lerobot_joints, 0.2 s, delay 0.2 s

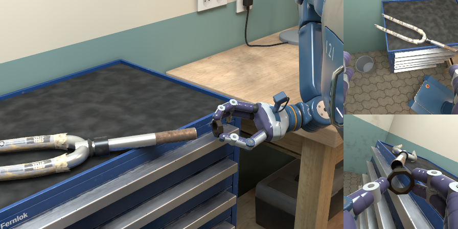R joints 94 93 134 73 -74 -157, 320 -265 982, 93 36 4, 30 -84 45, 29, tips 0 -24 145, 12 22 146, -12 22 145. L joints 172 15 79 24 -72 26, 571 194 1418, 35 -58 -74, -83 -56 4, 126, tips 0 75 145, 12 -74 147, -12 -74 147. Torso joints 791. Camera 400 717 1474, 2 -91 -42, -100 -2 -2
{"right_j1.pos": 93.8, "right_j2.pos": 92.6, "right_j3.pos": 134.1, "right_j4.pos": 72.8, "right_j5.pos": -73.8, "right_j6.pos": -157.4, "right_grip.pos": 23, "right_thumb_x.pos": 0.0, "right_thumb_y.pos": -23.9, "right_thumb_z.pos": 144.6, "right_index_x.pos": 11.5, "right_index_y.pos": 22.3, "right_index_z.pos": 145.8, "right_middle_x.pos": -11.5, "right_middle_y.pos": 22.4, "right_middle_z.pos": 145.2, "left_j1.pos": 171.9, "left_j2.pos": 14.6, "left_j3.pos": 79.2, "left_j4.pos": 24.0, "left_j5.pos": -72.2, "left_j6.pos": 26.2, "left_grip.pos": 100, "left_thumb_x.pos": 0.0, "left_thumb_y.pos": 75.1, "left_thumb_z.pos": 145.4, "left_index_x.pos": 11.5, "left_index_y.pos": -74.1, "left_index_z.pos": 146.5, "left_middle_x.pos": -11.5, "left_middle_y.pos": -74.1, "left_middle_z.pos": 146.5, "t1.pos": 790.7}

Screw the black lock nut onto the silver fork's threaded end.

{"right_j1.pos": 100.9, "right_j2.pos": 111.1, "right_j3.pos": 134.7, "right_j4.pos": 64.8, "right_j5.pos": -57.7, "right_j6.pos": -156.2, "right_grip.pos": 11, "right_thumb_x.pos": 0.0, "right_thumb_y.pos": -10.3, "right_thumb_z.pos": 140.3, "right_index_x.pos": 11.5, "right_index_y.pos": 8.9, "right_index_z.pos": 141.2, "right_middle_x.pos": -11.5, "right_middle_y.pos": 14.7, "right_middle_z.pos": 143.1, "left_j1.pos": 171.8, "left_j2.pos": 14.7, "left_j3.pos": 79.2, "left_j4.pos": 24.0, "left_j5.pos": -72.2, "left_j6.pos": 26.2, "left_grip.pos": 100, "left_thumb_x.pos": 0.0, "left_thumb_y.pos": 75.1, "left_thumb_z.pos": 145.4, "left_index_x.pos": 11.5, "left_index_y.pos": -74.1, "left_index_z.pos": 146.5, "left_middle_x.pos": -11.5, "left_middle_y.pos": -74.1, "left_middle_z.pos": 146.5, "t1.pos": 790.7}
